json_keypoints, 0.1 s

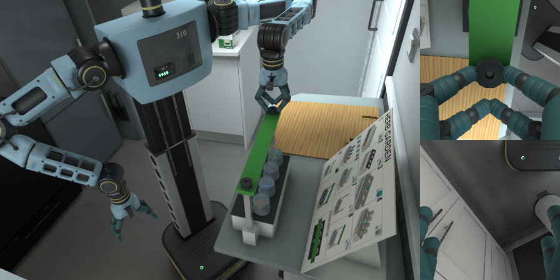R 212 -320 -6, 0 0 -100, 0 100 0, 112, tips 19 -66 131, 19 66 131, -19 66 131, -19 -66 131. L 324 207 250, 0 0 -100, -80 -60 0, 22, tips 19 18 129, 19 -19 130, -19 -5 125, -19 4 126. Base. Camera 874 -361 761, -68 39 -62, 58 80 -14
{"right": {"points": [212.3, -320.4, 113.8, 212.1, -386.0, -6.4, 212.0, -254.3, -6.1], "thumb": [18.6, -65.9, 131.2], "index": [18.6, 65.7, 131.2], "middle": [-18.6, 65.7, 131.2], "ring": [-18.6, -65.7, 131.2]}, "left": {"points": [323.8, 206.9, 370.4, 307.5, 194.8, 250.3, 340.8, 219.6, 250.5], "thumb": [19.3, 18.4, 129.2], "index": [18.6, -19.4, 130.3], "middle": [-18.6, -4.8, 125.5], "ring": [-18.6, 4.4, 125.9]}, "base": [0.0, 0.0, 0.000]}

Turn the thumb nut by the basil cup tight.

{"right": {"points": [212.1, -320.2, 113.9, 211.9, -385.9, -6.2, 211.8, -254.2, -6.1]}, "left": {"points": [329.7, 210.8, 371.1, 317.1, 207.5, 251.0, 343.0, 214.4, 251.1], "thumb": [18.8, -14.4, 110.3], "index": [18.6, 28.6, 93.3], "middle": [-18.6, 28.0, 97.5], "ring": [-18.6, -28.6, 97.8]}}
